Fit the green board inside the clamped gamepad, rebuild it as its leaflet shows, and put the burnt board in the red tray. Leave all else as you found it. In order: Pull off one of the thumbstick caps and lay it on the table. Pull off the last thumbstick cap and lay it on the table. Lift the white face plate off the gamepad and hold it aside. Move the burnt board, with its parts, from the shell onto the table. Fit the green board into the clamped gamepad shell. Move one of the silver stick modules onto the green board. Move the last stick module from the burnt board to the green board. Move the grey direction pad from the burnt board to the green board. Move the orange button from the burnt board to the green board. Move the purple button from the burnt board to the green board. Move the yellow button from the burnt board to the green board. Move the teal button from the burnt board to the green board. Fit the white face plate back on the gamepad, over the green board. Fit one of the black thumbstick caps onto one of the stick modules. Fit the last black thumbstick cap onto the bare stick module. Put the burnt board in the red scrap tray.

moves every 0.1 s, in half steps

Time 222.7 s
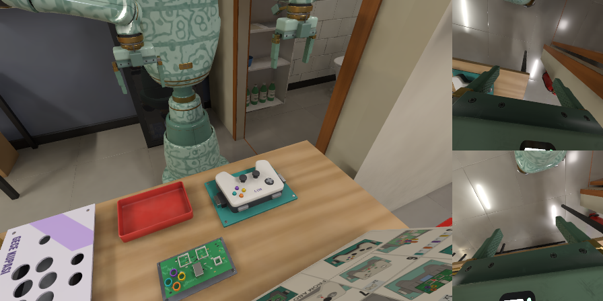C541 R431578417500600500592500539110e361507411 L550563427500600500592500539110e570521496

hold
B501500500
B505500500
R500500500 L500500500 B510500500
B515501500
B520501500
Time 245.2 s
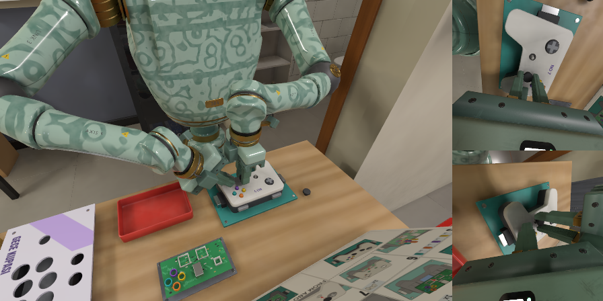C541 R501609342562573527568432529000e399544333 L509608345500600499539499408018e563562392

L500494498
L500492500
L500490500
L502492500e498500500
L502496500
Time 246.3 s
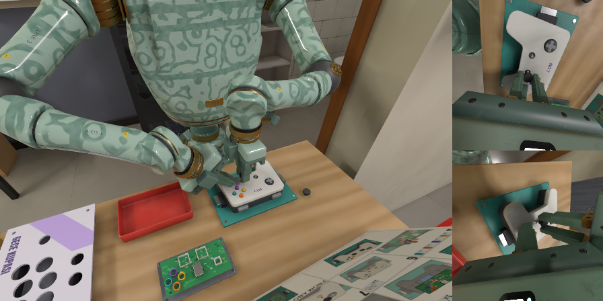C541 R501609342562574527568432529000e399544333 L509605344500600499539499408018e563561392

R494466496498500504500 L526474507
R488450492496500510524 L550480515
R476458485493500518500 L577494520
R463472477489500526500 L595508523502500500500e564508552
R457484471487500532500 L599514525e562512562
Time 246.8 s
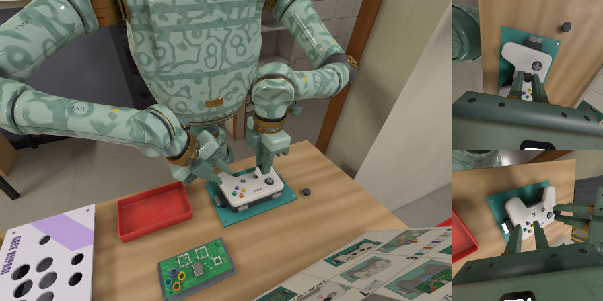C541 R496600339553582522575443532024e398535330 L524602348500600499539499408018e576559398

R455490469485500534500 L597518527e558508564
R453492469485500534500 L597524525e550508567
R453494469487500532500 L587536523
R453492469487500532500 L561552516
R451492467485498534500 L530564509
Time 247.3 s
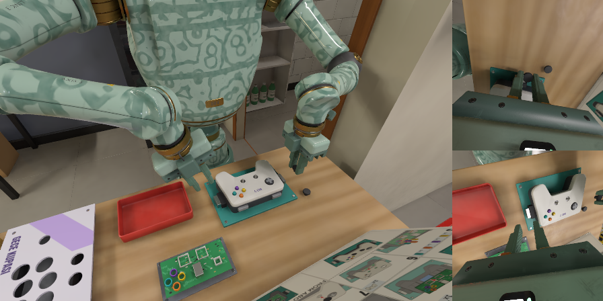C541 R484598331527596511588471537024e400525327 L547610354500600500539500408018e587562414

R453492469485498534500 L508554502
R455490469487500532500 L500538500
R463490475489500526500 L498522500
R471492483491500520500 L498516502
R486496492
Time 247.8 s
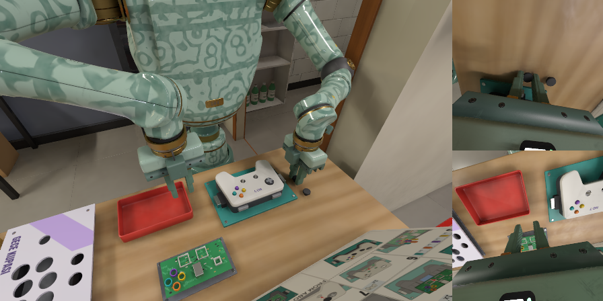C541 R474595324502600501592498539024e404517325 L548620354500600500539500408018e584566417

L500504502
R498500500500500502500
hold
R500500500
hold
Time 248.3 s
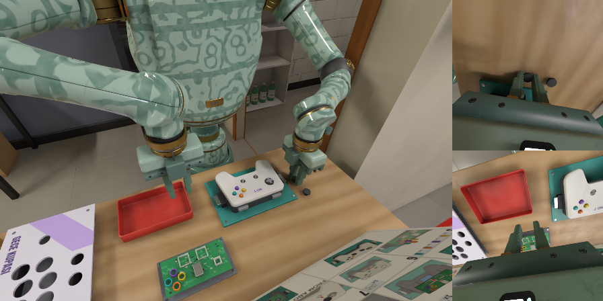C541 R473595323500600500592500539024e405516324 L548620354500600500539500408018e584566417

L500500500500500500510
L500500500500500500508
hold
hold
hold
L500486500
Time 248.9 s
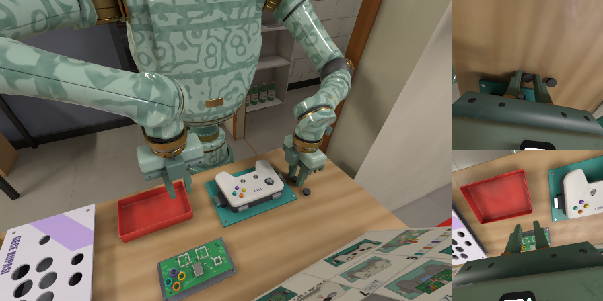C541 R473595323500600500592500539024e405516324 L548620354500600500539500408026e584566417

L498470500
L492444498
L482424495
L455422483
L429436474502500500540
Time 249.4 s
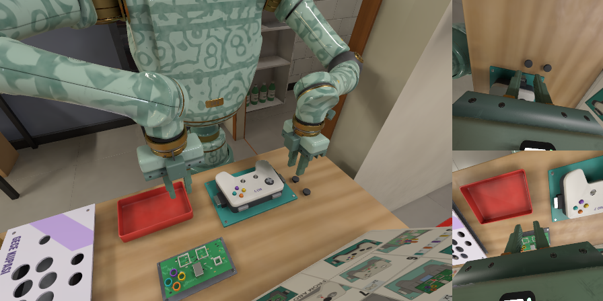C541 R473595323500600500592500539024e405516324 L544606352500600499539499408026e586560411

L409460467502500500540e450486427
L403482463500500500540
L399498463500500502524
L407510467
L435532478
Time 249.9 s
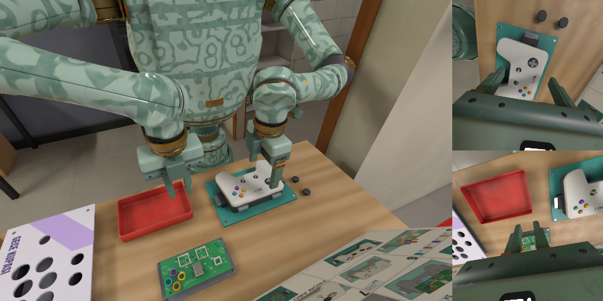C541 R473595323500600500592500539024e405516324 L519602343500600501539501408090e570558393

L472550491
L494548498e478534517
L500534500498500500500
L500520502
L500510500
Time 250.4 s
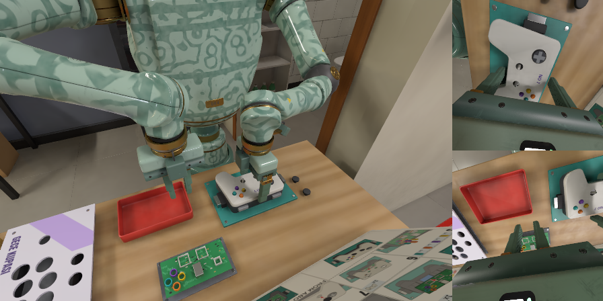C541 R473595323500600500592500539024e405516324 L515611342500600500539500408090e564564395

hold
L500502502
hold
L500500502500500500460
L500498500500500500460
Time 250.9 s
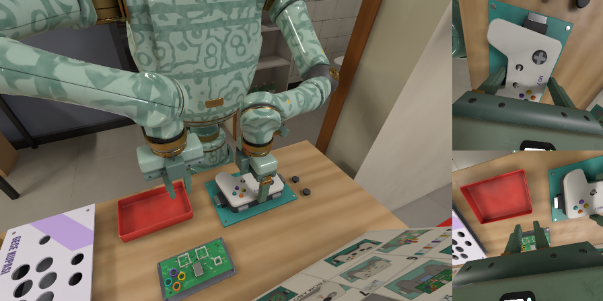C541 R473595323500600500592500539024e405516324 L515612342500600500539500408079e564564395

L500498500500500500460
L500498500500500500490
L500498500500500500490
L500498500500500500490
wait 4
L500496500
L500492500
L500482500
L500472500
L504460502
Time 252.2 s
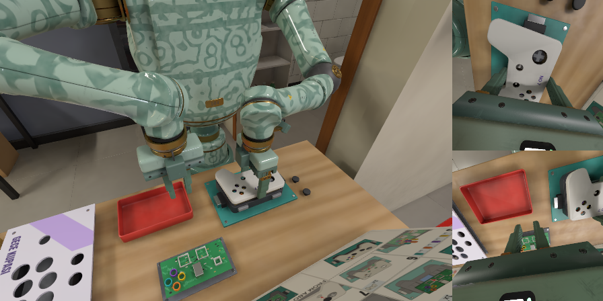C541 R473595323500600500592500539024e405516324 L515608342500600500539500408079e565563394

R502500502 L514448502
R516500508 L550456507
R534498515 L586474511
R565498526 L606488515e567494546
R589498535 L613496517e562500554
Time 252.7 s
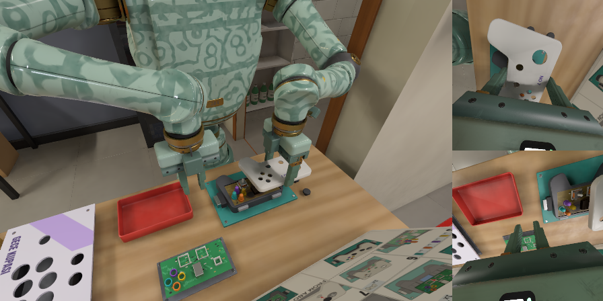C541 R483595327500600500592500539024e412517323 L534600344499600500539500408079e577558398

R603498541 L613500517
R605496543 L614500515
R607496543 L610500515
R603500541 L602500513
R585520536 L578500510
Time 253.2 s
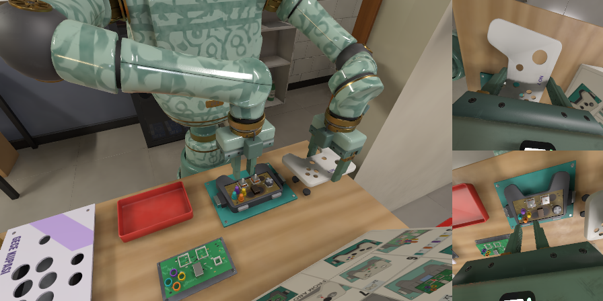C541 R510595337499600500592501539024e440519324 L562600347499600500539500408079e591555412

R565540526500502498500 L550500507e513500524
R534544515 L522498503
R510536506 L506498502
R500526500
R500518500
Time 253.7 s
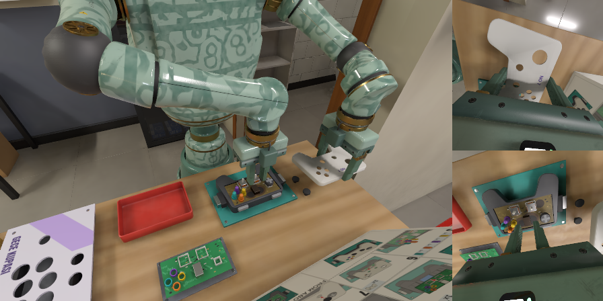C541 R516605340500600500592500538024e449526327 L566600348500600500539500408079e593555415

R500508500 L500500502
R498504500
hold
hold
hold
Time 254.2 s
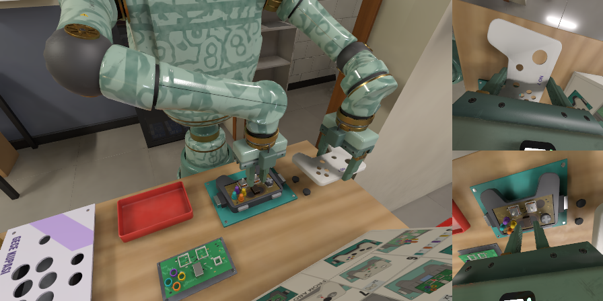C541 R516606340500600500592500538024e449527328 L566601348500600500539500408079e593555415

R498514500
R496528500
R496532500
R498528500
R500522500 L500498500
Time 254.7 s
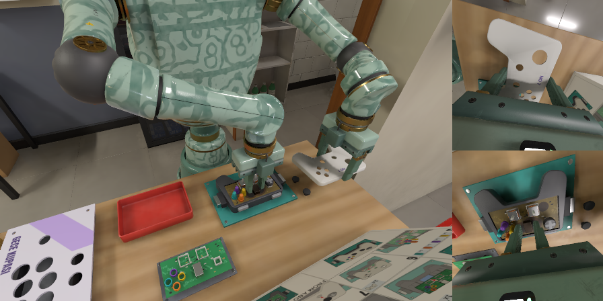C541 R516612340500600500592500538024e450530328 L566601348500600500539500408079e593555415

R500512500
hold
hold
R500500500500500500485
hold
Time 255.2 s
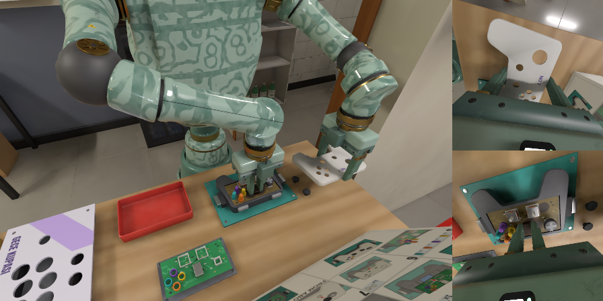C541 R516614340500600500592500538015e450532329 L567600348500600500539500408079e593555415

hold
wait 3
R498496502
R498492502
R498484500
R500478498
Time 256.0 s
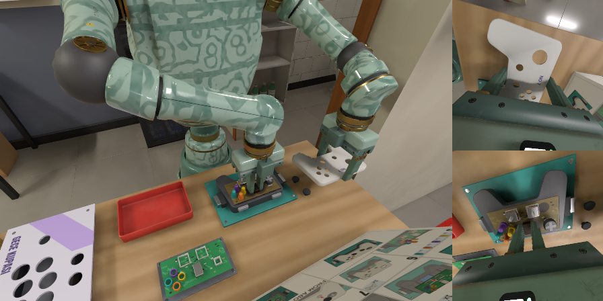C541 R516612340500600500592500538015e450531328 L567600348499600500539500408079e593555415

R499472482
R499472462
R498482432
R499494408
R499504396
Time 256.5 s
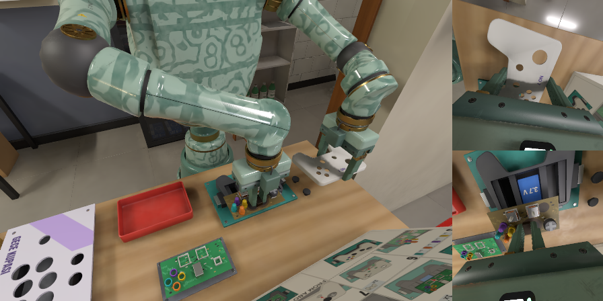C541 R516608323500600501592500538015e448527327 L567600348500600500539500408079e593555415

R497512402
R498534430
R501556462
R500556486
R500538498
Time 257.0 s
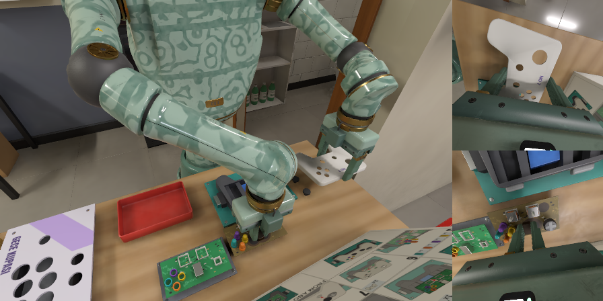C541 R515618310500600500592500538015e452533330 L567601348500600500539500408079e593555415

R500524502
R500516502
R500508502
R500504502
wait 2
R500498500
hold
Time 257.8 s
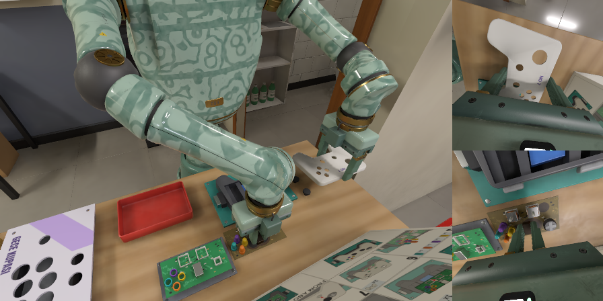C541 R515621310500600500592500538015e453536331 L567601348499600500539500408079e593555415

hold
hold
R500500502500500500510
R500500502500500500509
hold
R498488500
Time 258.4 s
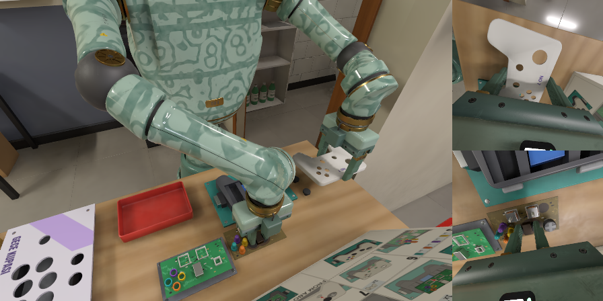C541 R516621311500600500592500538024e453536331 L567600348500600500539500408079e593555415

R498476500
R494450498
R484424492
R457428475
R427454458
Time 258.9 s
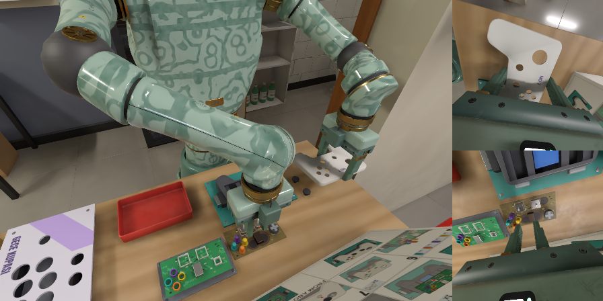C541 R512608308500600499592500538024e446526326 L567600348499600500539500408079e593555415

R404480449
R398492443
R404500447
R413504453
R439514468
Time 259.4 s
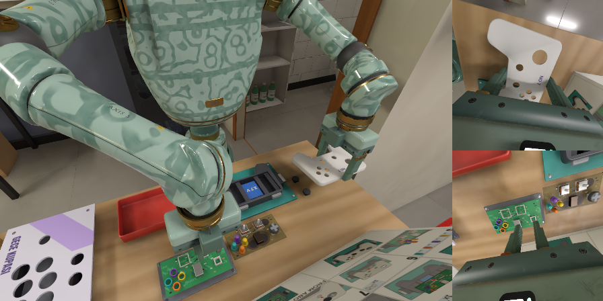C541 R489605296501600500592499538024e426523323 L566600348499600500539500408079e593555415

R467526483
R490526494
R498520500
R500510502
R500506500
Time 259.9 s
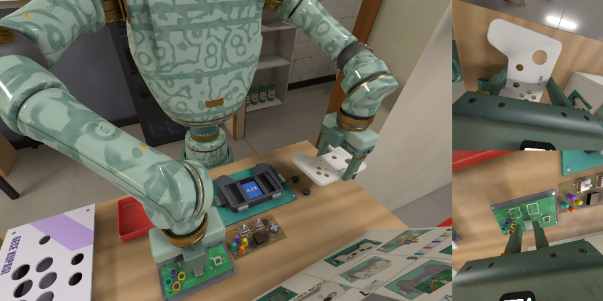C541 R483611293500600500592500538024e425526323 L567600348499600500539500408079e593555415

R500502500
hold
hold
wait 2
R502508500
R502518498
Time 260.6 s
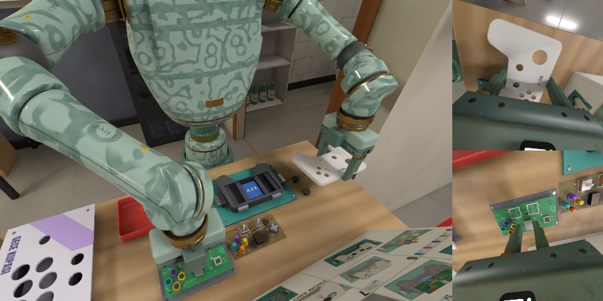C541 R483612292500600500592500538024e425526323 L566600348500600500539500408079e593555415

R502520500
R500518500
R500512500
R500508500
R500504500
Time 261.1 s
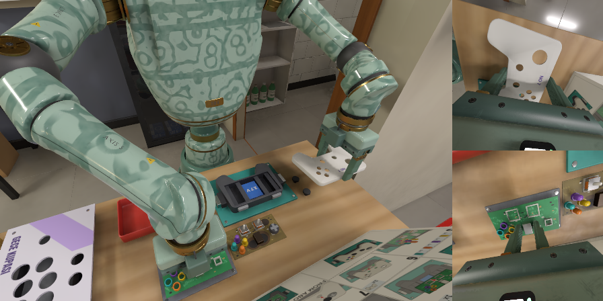C541 R483616292500600500592500538024e427529324 L566600348500600500539500408079e593555415

hold
hold
R500498502500500500485
hold
hold
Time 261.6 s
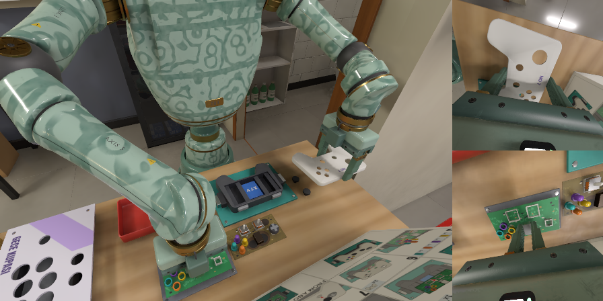C541 R483617292500600500592500538015e427529324 L567600348500600500539500408079e593555415

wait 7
R498492502
R498484502
R500472502
R504464508
R519460527
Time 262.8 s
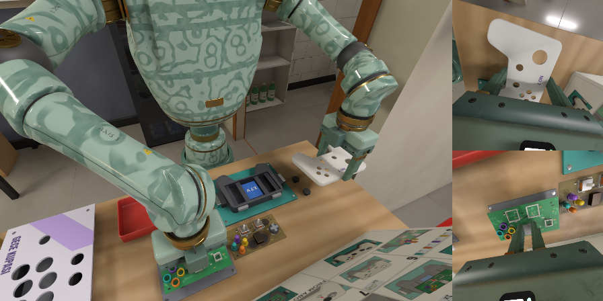C541 R484611293500600500592500538015e426526323 L567600348499600500539500408079e593555415

R536464555
R550476577
R559490588
R561496592
R561496592e542512507
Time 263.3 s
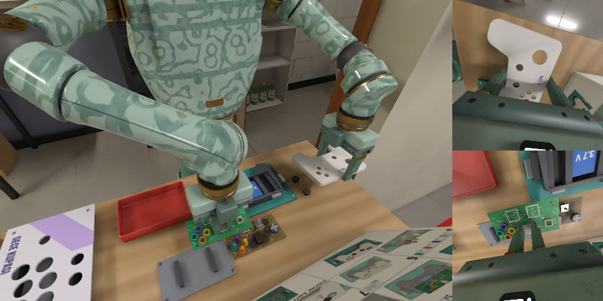C541 R497607312500600500592500538015e431523323 L567600348500600500539500408079e593555415

R561496592e548512509
R563496592e554510510
R561498590
R554498584
R540508563
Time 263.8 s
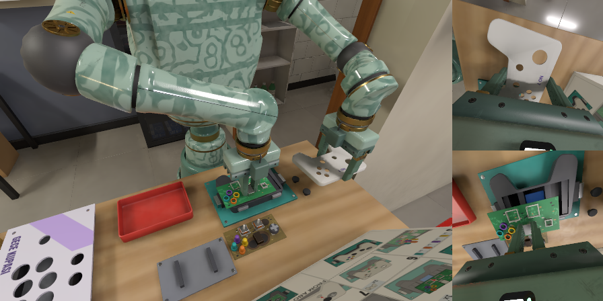C541 R511606333500600500592500538015e445526326 L567601348500600500539500408079e593555415

R525518539
R511522518
R502520506
R500512502
R500506500
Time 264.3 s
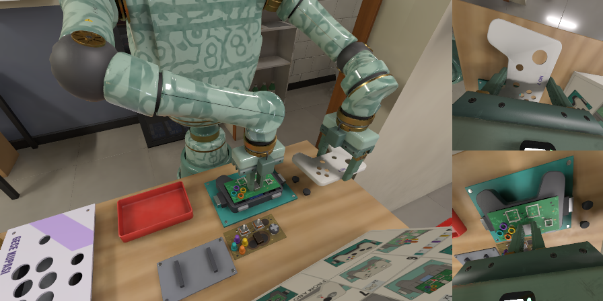C541 R516611340500600500592500538015e450529328 L567600348500600500539500408079e593555415

R500502500
hold
hold
hold
R500502500500502500500
R500506500
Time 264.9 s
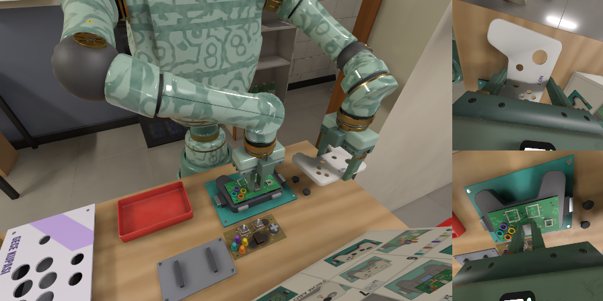C541 R516611340500600500593500538015e450529328 L567600348500600500539500408079e593555415

R498508500
R498508500
R500508500
R500498500
hold
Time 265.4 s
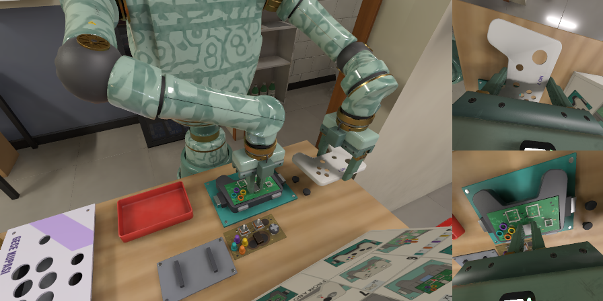C541 R516612340500600500593500538015e450530329 L567600348499600500539500408079e593555415

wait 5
R500500500
hold
hold
R500500502
hold
hold
hold
R498500502
hold
R496500500
hold
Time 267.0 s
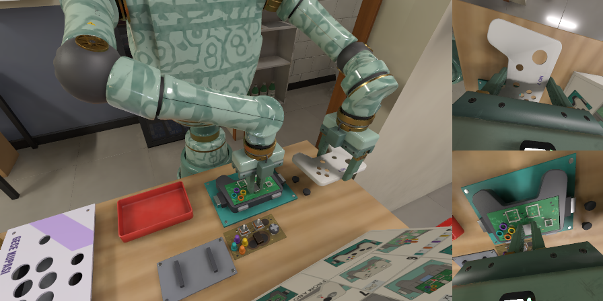C541 R516613340500600500592500538015e450530328 L567600348499600500539500408079e593555415

hold
R498500500
R500502500
R500504500
R498506500
hold
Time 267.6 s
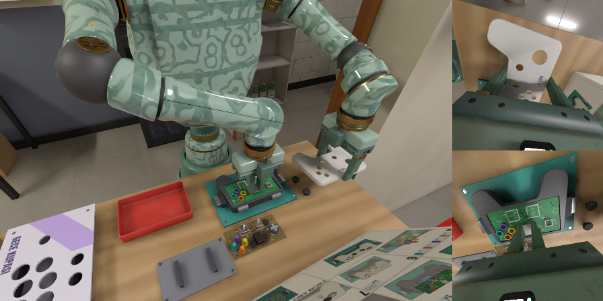C541 R516614340501600500593499538015e450531329 L567600348499600500539500408079e593555415

hold
R498502500500500500510
R498502500500500500509
hold
R500490502
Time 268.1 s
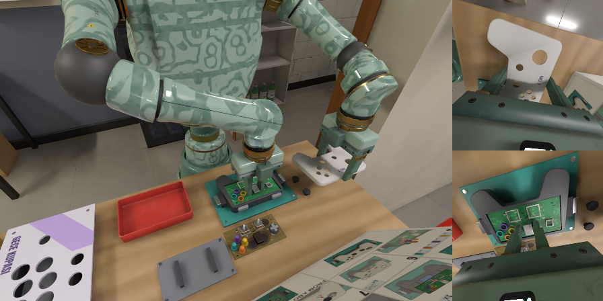C541 R516614340501600501593499538024e450531329 L566600348500600500539500408079e593555415

R500478502
R500466486
R501456464
R502464438
R502486416498498502500
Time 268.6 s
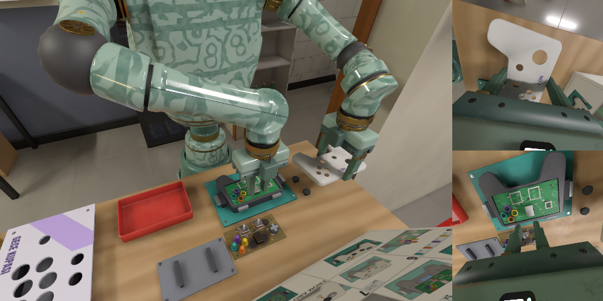C541 R516606330501600500593499538024e448526327 L567600348500600500539500408079e593555415

R500512418
R498530444
R499534470
R500528490
R500520498
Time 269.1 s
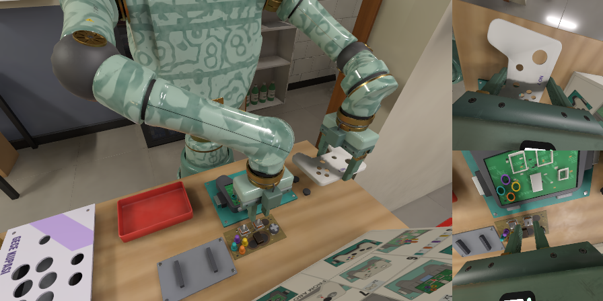C541 R516612320500600500592500538024e450529328 L567600348500600500539500408079e593555415

R500514500
hold
hold
hold
R500512502
R500524500
